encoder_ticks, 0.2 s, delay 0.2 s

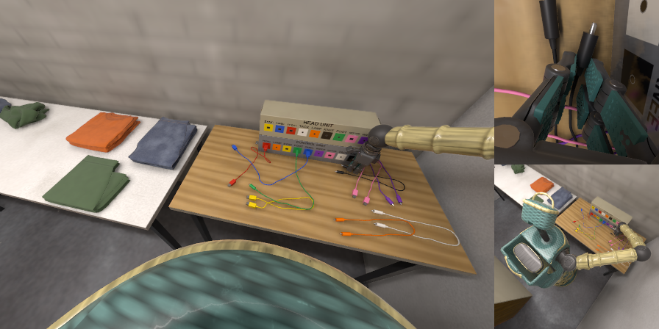R joints 111 43 42 97 -85 -51 -26, 806 -312 35, 15 -2 -99, 95 -27 15, 13. Torso joints 677. Base. Camera 126 22 702, 62 19 -76, 30 -96 0
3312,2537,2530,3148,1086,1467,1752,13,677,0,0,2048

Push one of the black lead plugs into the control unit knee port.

3356,2535,2513,3174,1148,1415,2206,0,676,0,0,2048
